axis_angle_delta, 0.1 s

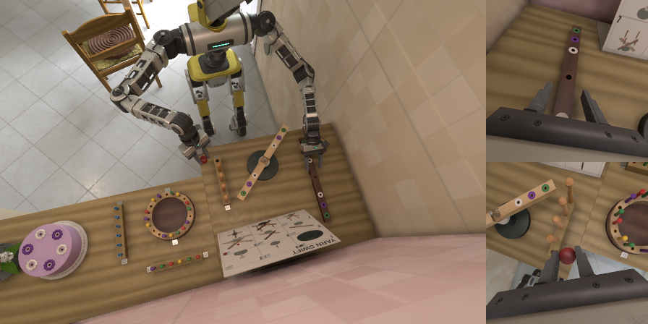R 548 -212 185, 35 17 -92, 45 -89 0, 30. L 693 280 37, 77 -9 -63, -12 -99 0, 56. Base. Camera 895 -214 1094, -29 16 -94, 32 94 6

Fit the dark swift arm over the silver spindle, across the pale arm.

right position: 0.0 0.0 0.0; gripper: 2.0
left position: 0.6 -0.1 -1.6
base: 0.0 0.0 0.0
